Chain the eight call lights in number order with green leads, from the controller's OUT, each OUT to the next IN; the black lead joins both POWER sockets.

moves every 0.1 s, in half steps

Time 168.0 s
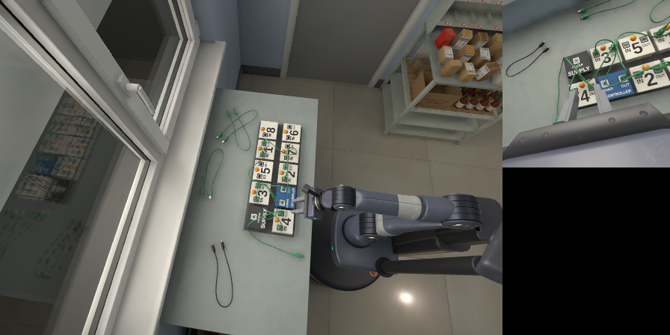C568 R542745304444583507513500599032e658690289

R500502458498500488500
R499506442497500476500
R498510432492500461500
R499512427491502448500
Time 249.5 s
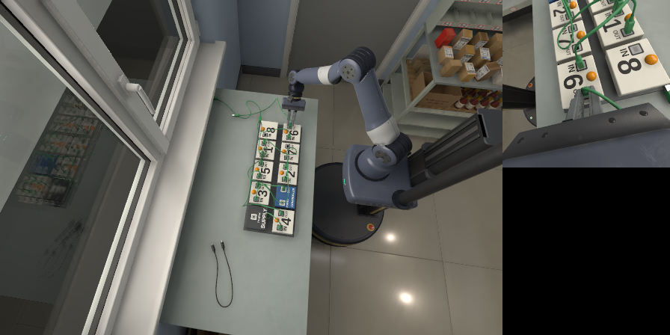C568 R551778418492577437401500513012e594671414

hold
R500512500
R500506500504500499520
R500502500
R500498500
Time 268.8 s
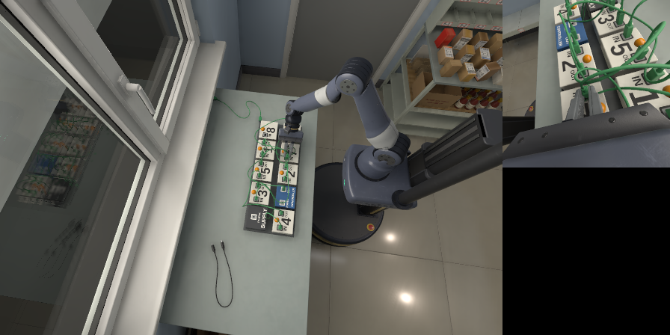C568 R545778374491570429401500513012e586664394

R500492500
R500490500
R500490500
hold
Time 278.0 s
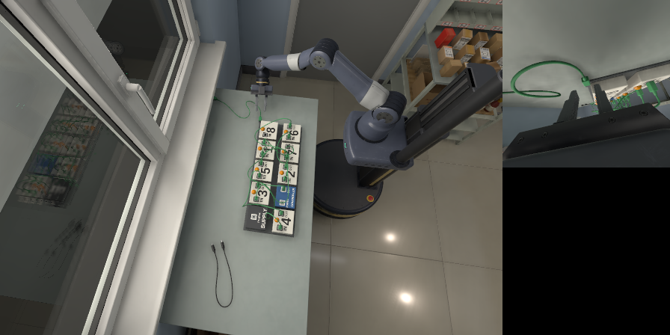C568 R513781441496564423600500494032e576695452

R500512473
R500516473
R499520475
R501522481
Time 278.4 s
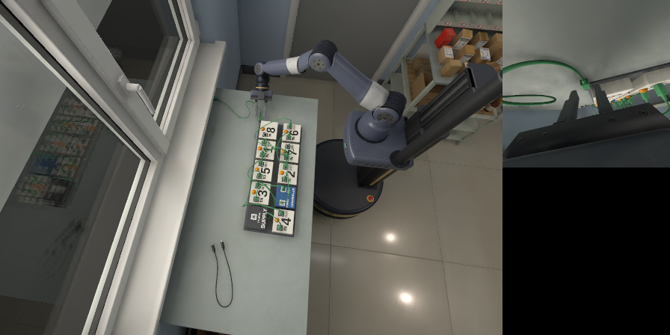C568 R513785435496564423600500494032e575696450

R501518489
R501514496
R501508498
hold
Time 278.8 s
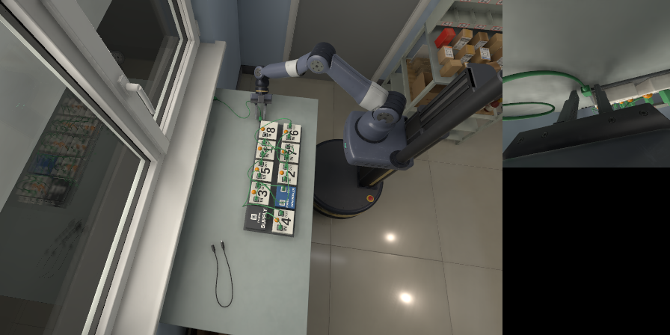C568 R513789434496564423600500494032e574697449

hold
R502498501500498500468
hold
R502498499500500500500
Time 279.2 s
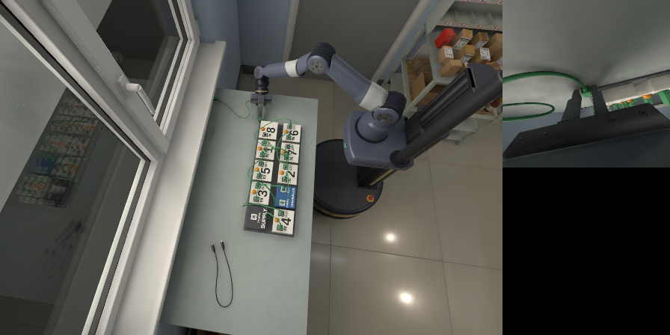C568 R513789434496564423600500495018e574698449

hold
hold
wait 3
R502486499
R501472498
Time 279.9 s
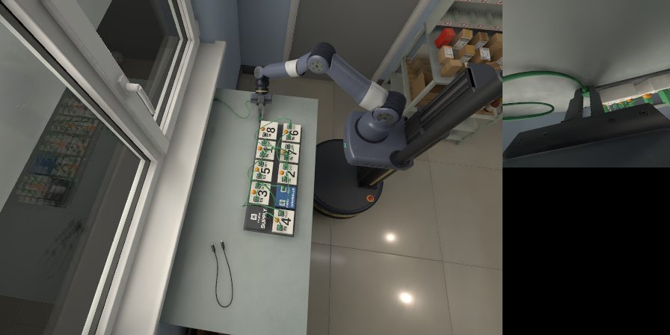C568 R513788434496564423600500495015e574697449

R507446494503498503500
R513426488508494506500
R519412480519482515500
R521412473530472524500
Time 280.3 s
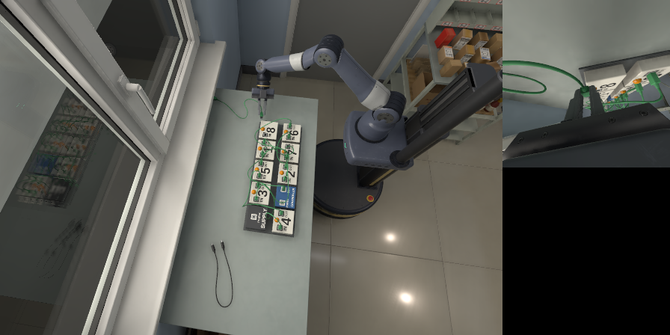C568 R515774431496569428600506501015e579683444

R522420470536466531500
R524432470538466530500
R524442470538466530500
R528444467539466532500
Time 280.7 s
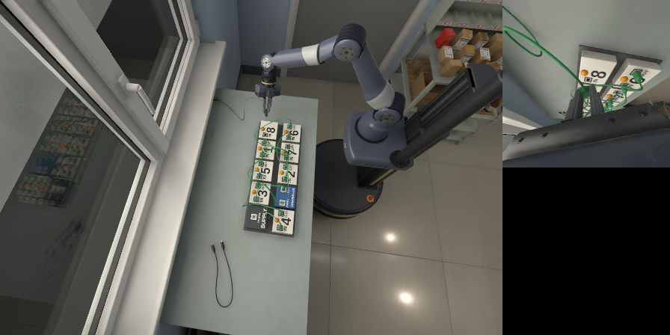C568 R520759425494586449592524530015e590662431

R532450461539466532500
R535456458539466532500
R538466453539466532500
R541472450539466532500
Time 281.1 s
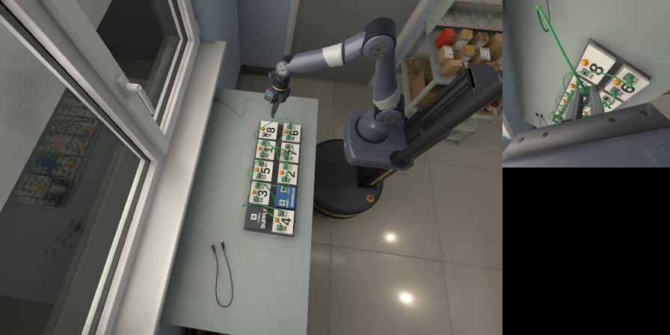C568 R527749416482594473573532560015e607648418

R543480447539466532500
R543490447538466530500
R541498448536466531500
R541502448536468531500
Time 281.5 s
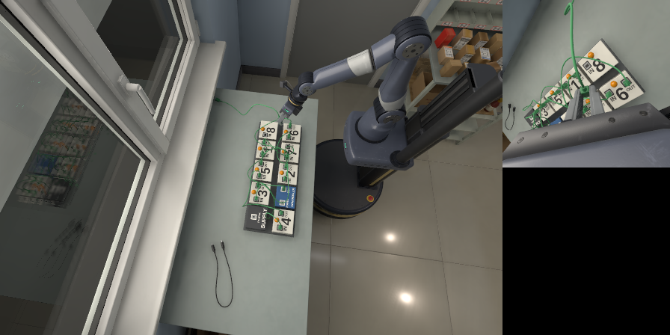C568 R536747404463593493547525585015e624640409

R537506455531474526500
R529508464525478522500
R520510475520482517500
R516510478517484514500
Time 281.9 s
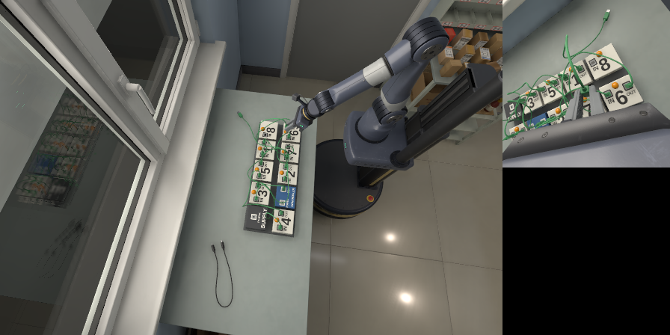C568 R542749396448585504527513595015e631638405

R514512483514488511500
R512514486511490509500
R511518488509492508500
R510518491509494508500
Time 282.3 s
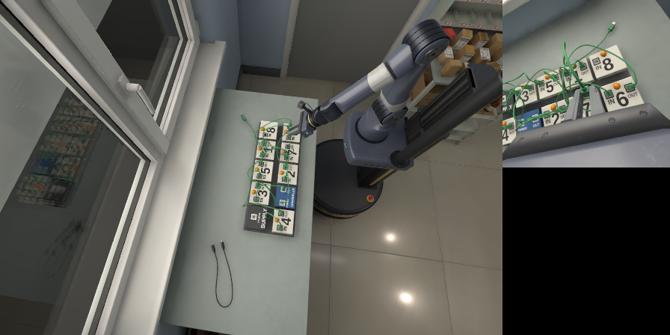C568 R545752392441581506519506598015e630639403

R508520493508494506500
R508522491508494506500
R508526491506494505500
R506530492504496505500
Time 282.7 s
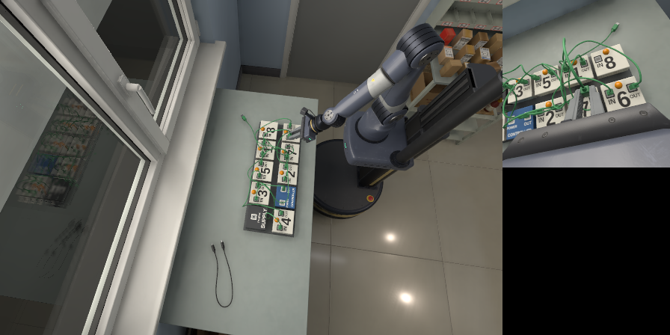C568 R547757390438578508514501599015e626640401

R505542494503498503500
R505548494
R505550496
R504544499
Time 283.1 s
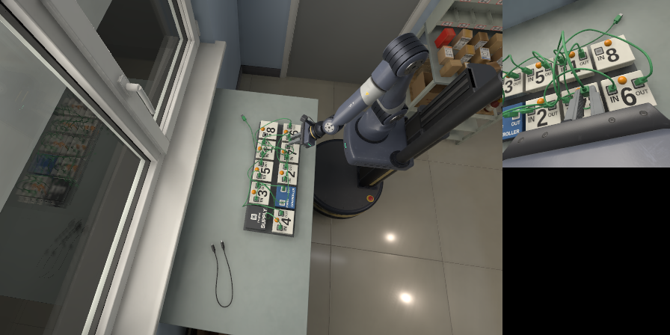C568 R548767389437577509513500599015e615644396

R500532500
R500520500
R501510502
hold
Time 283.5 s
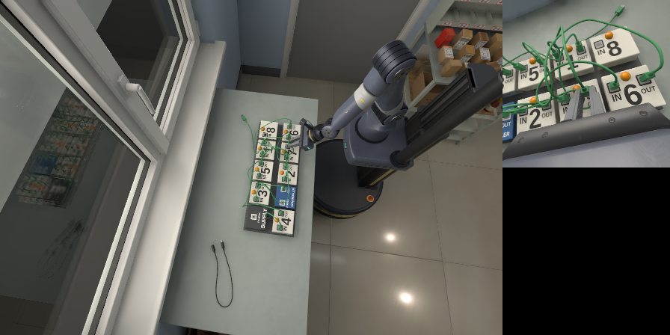C568 R548773389436577508513500599015e609647394

R502500501
hold
R501500502
R499502504
R500504506501498502500
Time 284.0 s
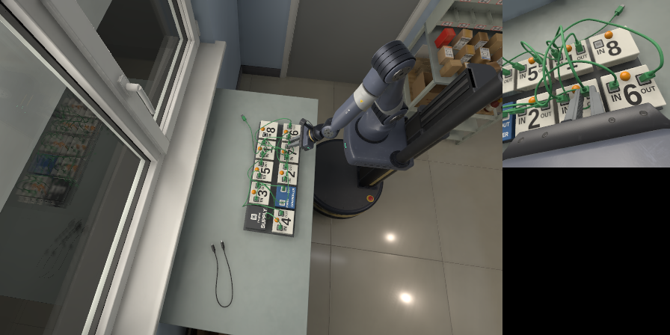C568 R548773389436577508513500599015e609647394

R498506509
R498508507501500502500
R499508504
R501506502
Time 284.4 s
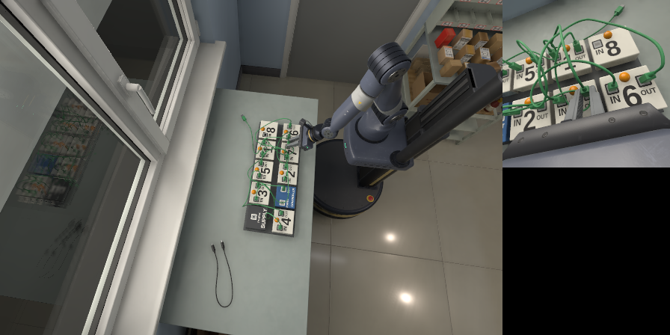C568 R547775390435576508512500599015e607649393

R502504501
hold
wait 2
R502504501
hold
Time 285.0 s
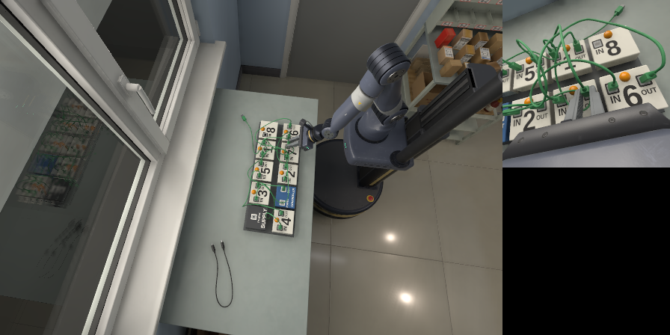C568 R547775390435576508512500599015e606649393

R501504502
R503504503
hold
R504506501
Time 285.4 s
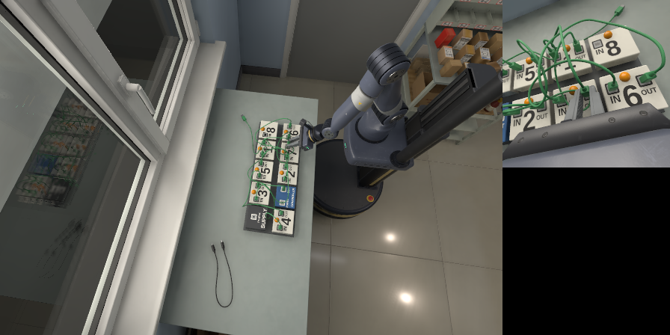C568 R547775390435575508512500599015e606649393

hold
R503506503
hold
R504504505
hold
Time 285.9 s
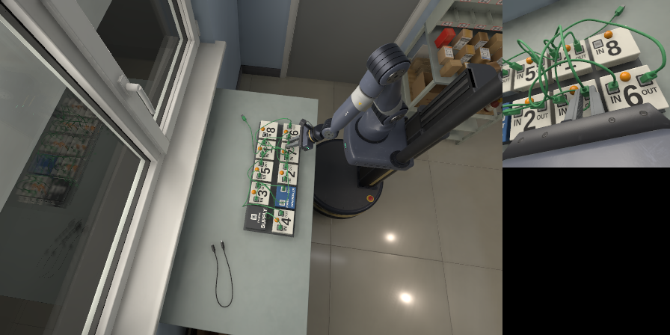C568 R547775390435575508512500599015e606649393

R502506501
hold
R503506503499502498500
hold
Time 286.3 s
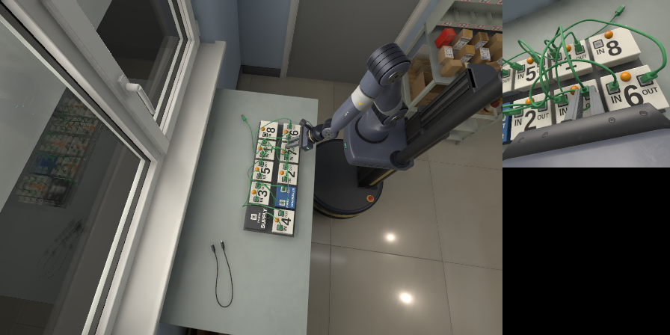C568 R547775390435575508512500599015e606649393

R503506503
hold
R502506506
R500506506
R500504506
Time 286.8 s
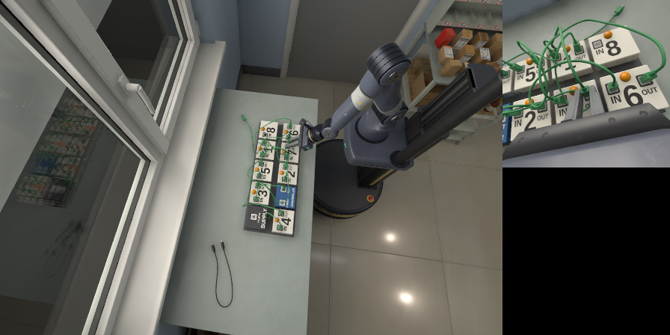C568 R547775390435575508513500599015e606649393

R502504506
R502504501
hold
R502506501
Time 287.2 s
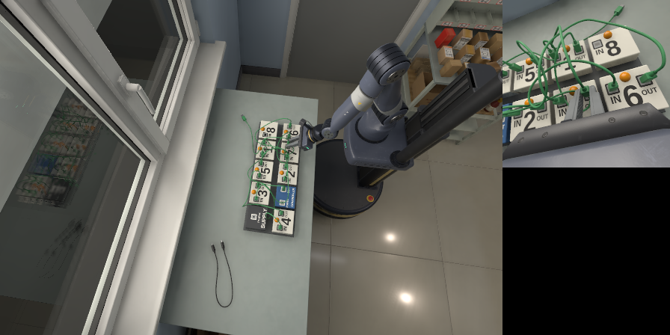C568 R547775390435575508513500599015e606649393

R501508502
hold
hold
R503506503501500496500
hold
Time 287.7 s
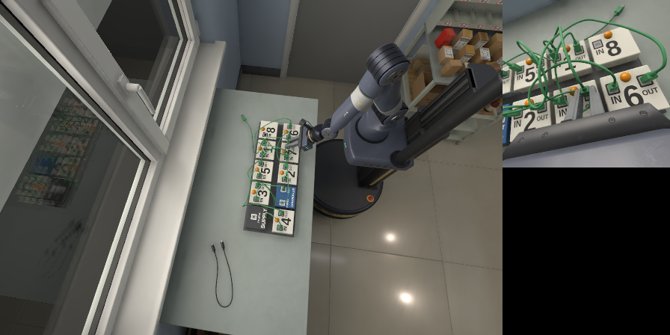C568 R547775390435575508513500599015e606649393

hold
hold
hold
R502504501
hold
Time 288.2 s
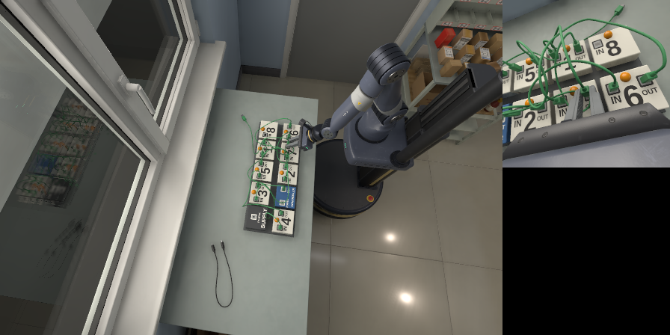C568 R547775390435576508513500599015e606649393

R503506503
hold
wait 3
R503504503
hold
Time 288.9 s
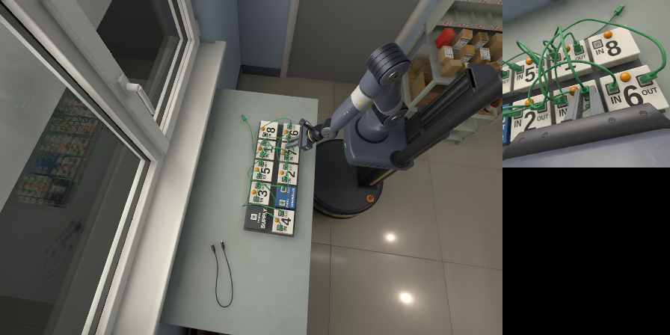C568 R547775390435576508513500599015e606649393

R503506503
hold
R501506502
hold
hold
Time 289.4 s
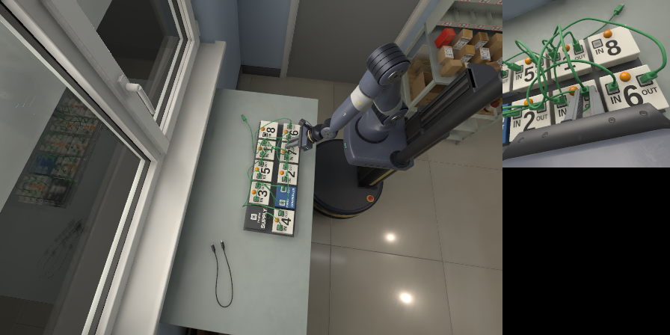C568 R547775390435576508513500599015e606649393

R502504501
R502506501
R502508501
R502510501501502496500
R503512503
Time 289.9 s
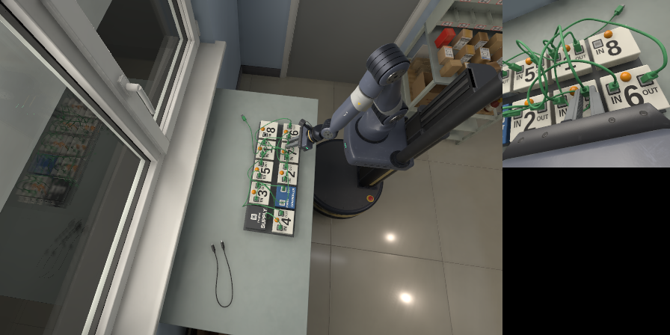C568 R547775390435576509513500599015e606649393

R505512503
R505514503500500494500
hold
R506516505
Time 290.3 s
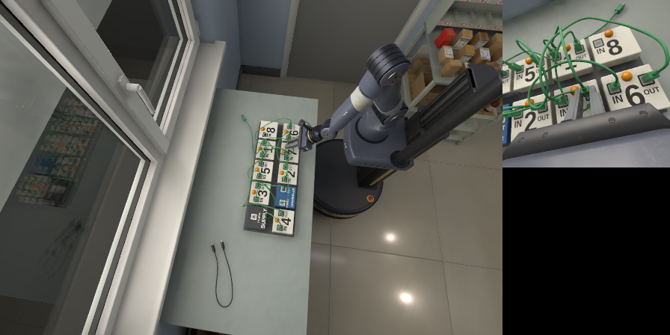C568 R547775389436576509513500599015e606649393

R506518505500500494500
R506520505
R505522503502502491500
R506522505
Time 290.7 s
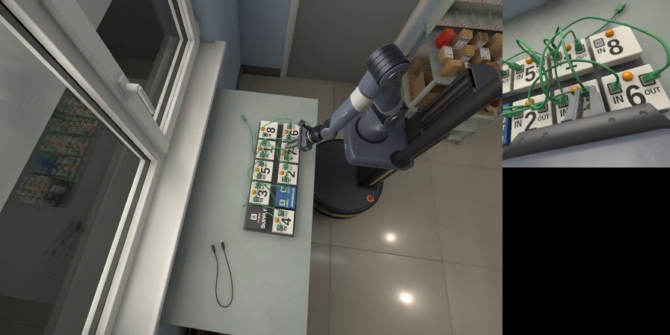C568 R547775389436576509513500599015e605650392

R506522507501502489500
R507518508
R507514510
R507510510
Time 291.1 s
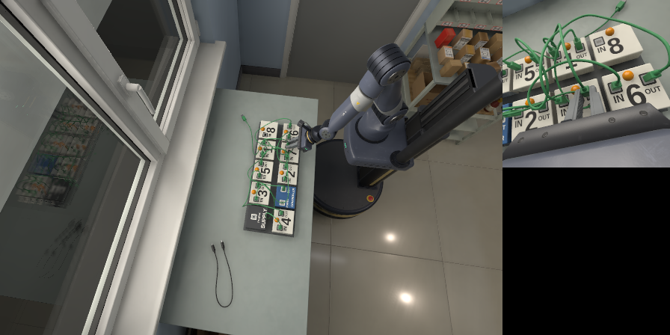C568 R547776389438578509513500599015e606649393

R506508505
hold
hold
R503506503
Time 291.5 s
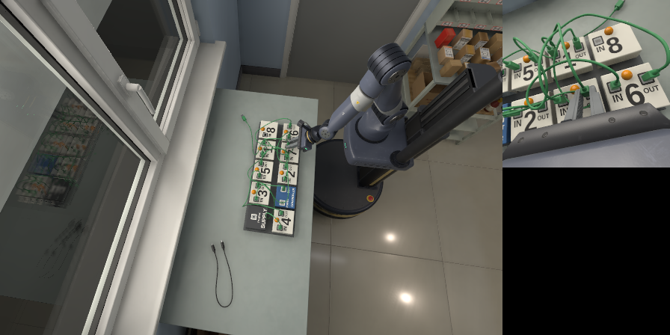C568 R547776389439579509514499599015e606649393

hold
R502506501
R502506499
R500506500
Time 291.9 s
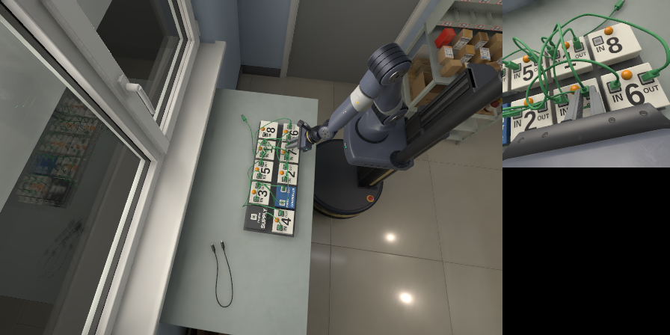C568 R547776389439579510514499599015e606649393

R498506501
hold
R496504501
hold
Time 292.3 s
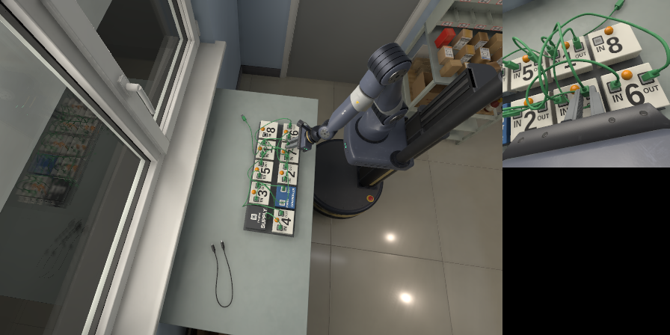C568 R547776389440579510514499599015e607649393

R497504503
R499504504
R502504506500502500500
hold
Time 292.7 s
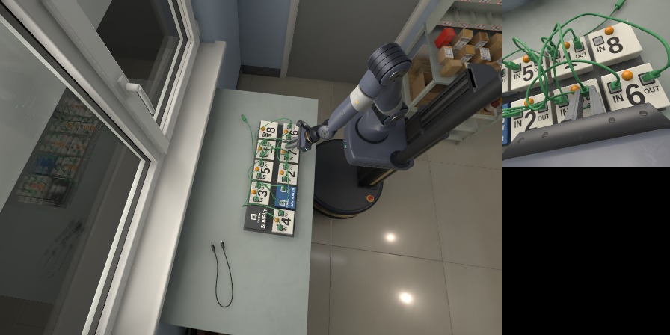C568 R547776389440579509514499599015e606649393

R503504503
R505506503
hold
R506504500
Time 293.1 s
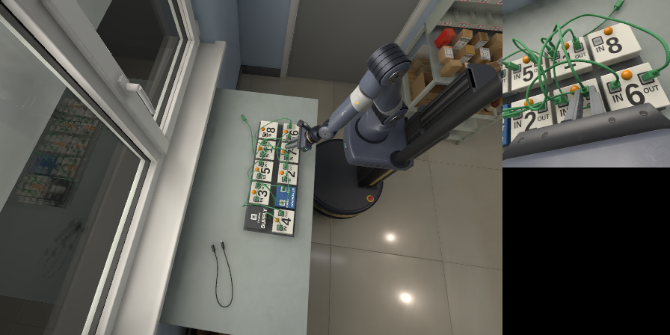C568 R547776389439579510515499599015e606649393

R506506498
hold
R501506498
R499506498
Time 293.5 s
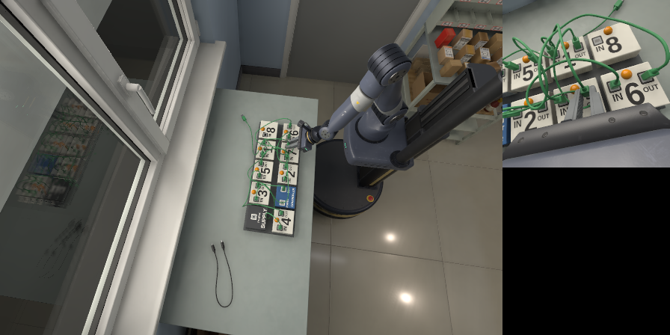C568 R547776389439579510515499599015e607649392

R499504496
R496504495
R494504495
R494504500
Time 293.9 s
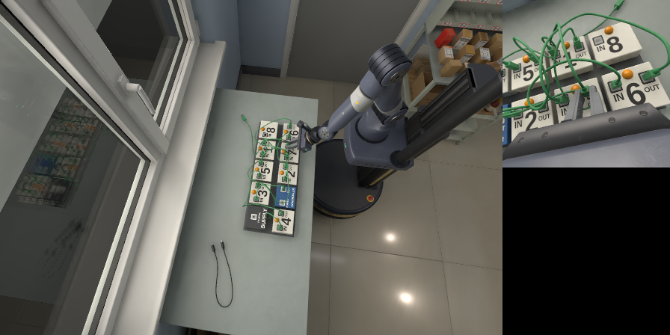C568 R547776388440579510515498599015e607649392

R494504502
R495504504
R495504506
R496504507
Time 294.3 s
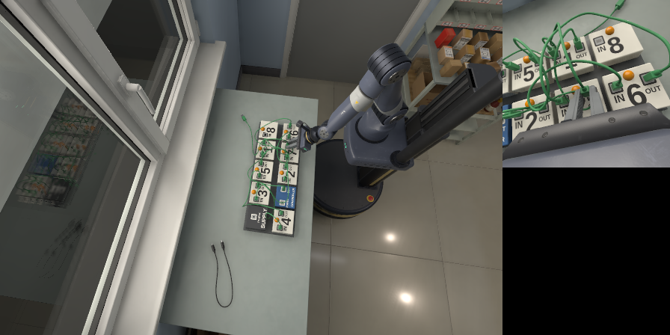C568 R546776388440579510515499599015e606649393

R498504507
R500504508
R500504508
R502504508
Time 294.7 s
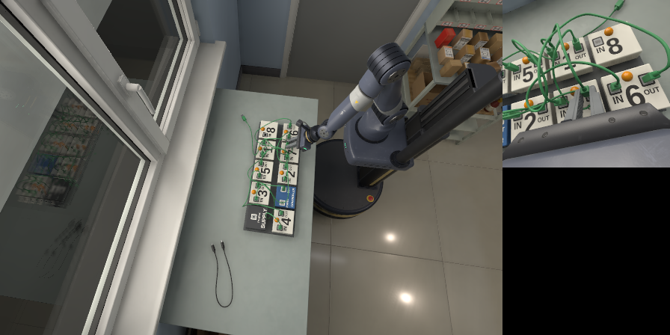C568 R546776389440579509515499599015e606649393

R506504507
hold
R507504502
R507506502
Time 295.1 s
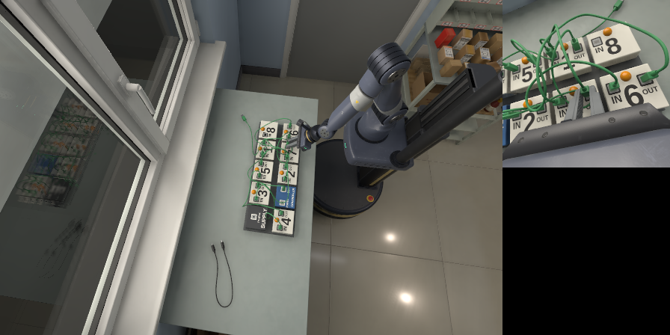C568 R547776390439579510515499599015e606649393

R509506502
R508506500
R510504497
hold
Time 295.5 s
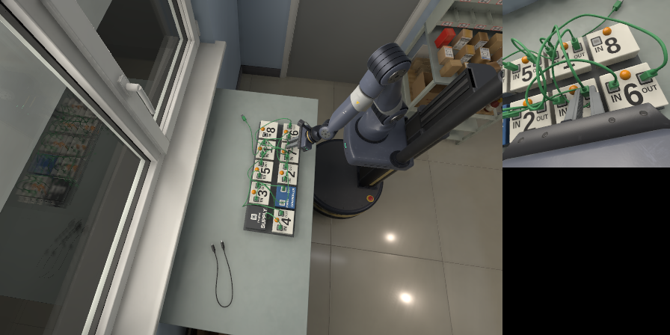C568 R547776389439578510515499599015e607649393

R506506498
R505506496
R503506497
R503506495
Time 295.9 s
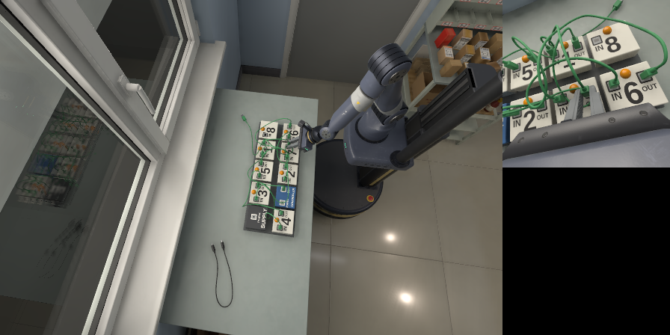C568 R548776389439578511515498599015e607649392

R500506494
R500504494
R498504492
hold
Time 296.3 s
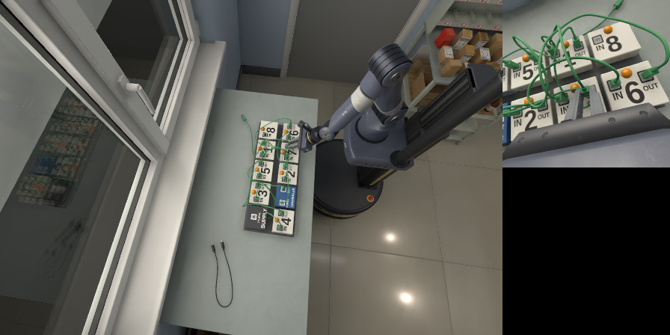C568 R548776388439579511515498599015e607649392

R494504495
hold
R494504500
hold
